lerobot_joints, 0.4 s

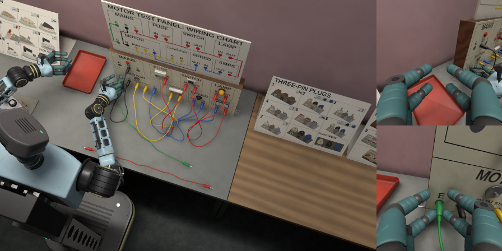R joints 11 -7 -35 90 -52 -49 132, 603 -22 67, 95 -6 -30, 1 -98 21, 27, tips 18 -22 131, 19 21 131, -19 12 129, -19 -12 129. L joints 10 51 -12 124 57 -38 90, 554 179 209, 78 -55 -30, -57 -82 0, 23, tips 19 19 131, 19 -19 131, -19 -20 131, -19 20 131. Torso joints 662. Base. Camera -168 -596 1682, 38 10 -92, 32 -95 2
{"right_j1.pos": 11.3, "right_j2.pos": -6.8, "right_j3.pos": -35.1, "right_j4.pos": 90.3, "right_j5.pos": -51.7, "right_j6.pos": -49.5, "right_j7.pos": 131.8, "right_grip.pos": 24, "right_thumb_x.pos": 18.5, "right_thumb_y.pos": -21.9, "right_thumb_z.pos": 131.0, "right_index_x.pos": 18.6, "right_index_y.pos": 20.9, "right_index_z.pos": 131.2, "right_middle_x.pos": -18.6, "right_middle_y.pos": 12.0, "right_middle_z.pos": 128.6, "right_ring_x.pos": -18.6, "right_ring_y.pos": -12.0, "right_ring_z.pos": 128.7, "left_j1.pos": 10.1, "left_j2.pos": 50.9, "left_j3.pos": -11.6, "left_j4.pos": 123.7, "left_j5.pos": 56.8, "left_j6.pos": -38.3, "left_j7.pos": 89.9, "left_grip.pos": 20, "left_thumb_x.pos": 18.6, "left_thumb_y.pos": 19.4, "left_thumb_z.pos": 131.2, "left_index_x.pos": 18.6, "left_index_y.pos": -19.3, "left_index_z.pos": 131.1, "left_middle_x.pos": -18.6, "left_middle_y.pos": -19.6, "left_middle_z.pos": 131.0, "left_ring_x.pos": -18.6, "left_ring_y.pos": 19.6, "left_ring_z.pos": 131.3, "t1.pos": 662.3, "forward.pos": 0.0, "left.pos": 0.0, "turn_left.pos": 0.0}

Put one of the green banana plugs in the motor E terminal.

{"right_j1.pos": 11.0, "right_j2.pos": -6.6, "right_j3.pos": -35.2, "right_j4.pos": 90.6, "right_j5.pos": -52.0, "right_j6.pos": -49.4, "right_j7.pos": 132.0, "right_grip.pos": 32, "right_thumb_x.pos": 18.5, "right_thumb_y.pos": -25.9, "right_thumb_z.pos": 130.8, "right_index_x.pos": 18.6, "right_index_y.pos": 26.4, "right_index_z.pos": 130.9, "right_middle_x.pos": -18.6, "right_middle_y.pos": 15.5, "right_middle_z.pos": 126.6, "right_ring_x.pos": -18.6, "right_ring_y.pos": -14.9, "right_ring_z.pos": 126.8, "left_j1.pos": 9.8, "left_j2.pos": 51.0, "left_j3.pos": -11.4, "left_j4.pos": 124.0, "left_j5.pos": 56.7, "left_j6.pos": -38.3, "left_j7.pos": 90.1, "left_grip.pos": 20, "left_thumb_x.pos": 18.6, "left_thumb_y.pos": 19.4, "left_thumb_z.pos": 131.8, "left_index_x.pos": 18.6, "left_index_y.pos": -19.1, "left_index_z.pos": 131.2, "left_middle_x.pos": -18.6, "left_middle_y.pos": -19.5, "left_middle_z.pos": 131.5, "left_ring_x.pos": -18.6, "left_ring_y.pos": 19.2, "left_ring_z.pos": 131.4, "t1.pos": 662.3, "forward.pos": 0.0, "left.pos": 0.0, "turn_left.pos": 0.0}
